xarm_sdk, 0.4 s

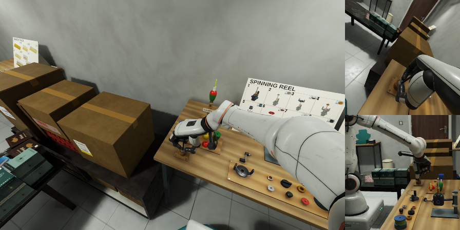R 409 297 37, -3 3 -100, 6 100 3, 5, tips 25 48 155, 26 84 157, 9 63 92, -15 60 81, -31 59 74. Camera 18 190 607, 70 29 -66, 39 -92 0
arm.set_servo_cartesian([409.1, 297.4, 36.5, 178.2, -2.0, 176.5])
arm.set_gripper_position(30)
arm.move_thumb(24.6, 47.6, 154.5)
arm.move_index(25.7, 84.5, 156.8)
arm.move_middle(8.9, 63.0, 91.6)
arm.move_ring(-14.7, 59.8, 81.5)
arm.move_little(-31.1, 59.0, 73.8)

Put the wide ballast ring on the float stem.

arm.set_servo_cartesian([409.2, 297.8, 41.3, 178.2, -2.0, 176.5])
arm.set_gripper_position(50)
arm.move_thumb(24.7, 44.8, 154.8)
arm.move_index(25.5, 86.9, 156.8)
arm.move_middle(8.8, 62.7, 92.4)
arm.move_ring(-14.4, 59.5, 81.6)
arm.move_little(-30.6, 58.9, 73.7)
